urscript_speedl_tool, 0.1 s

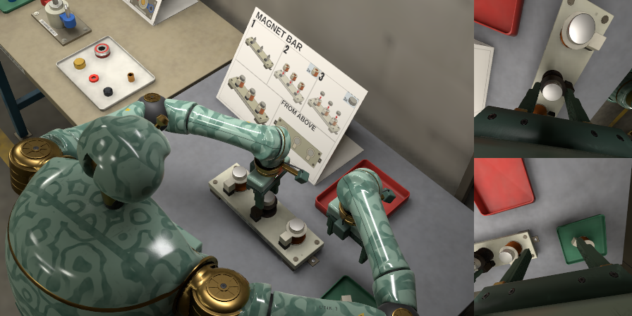R 244 1300 769, 1 100 -1, 65 -1 -76, 88. L 69 1353 935, -1 100 0, -64 -1 -77, 48. Base. Camera 1448, 0 79 62, 100 0 0

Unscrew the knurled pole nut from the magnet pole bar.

speedl(in_tool([0.000, 0.000, 0.000, 0.00, 0.00, 0.00]), a=5) # right
rq_move(51) # right
speedl(in_tool([0.004, -0.002, 0.003, 0.00, 0.00, 2.03]), a=5) # left
rq_move(144) # left
set_base([0.000, 0.000, 0.00])
